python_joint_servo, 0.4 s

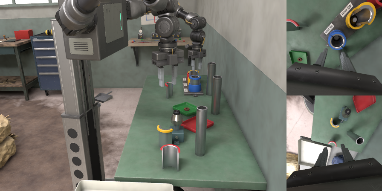R joints 119 36 -123 123 -65 12 -138, 451 -261 330, 0 0 -100, 76 65 0, 42. L joints 94 62 -118 92 -65 1 73, 474 507 179, 1 0 -100, 72 69 1, 43. Torso joints 927. Base. Camera 657 -1190 646, -29 89 -36, 95 30 -4
right.servo_j([2.081, 0.626, -2.150, 2.148, -1.135, 0.203, -2.401])
right.gripper.move(0.042)
left.servo_j([1.635, 1.085, -2.053, 1.605, -1.140, 0.012, 1.280])
left.gripper.move(0.043)
torso.move(0.927)
base.move(0.000, 0.000, 0.000)

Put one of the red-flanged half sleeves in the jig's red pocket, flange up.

left.servo_j([1.699, 0.909, -2.029, 1.838, -1.205, -0.017, 1.311])
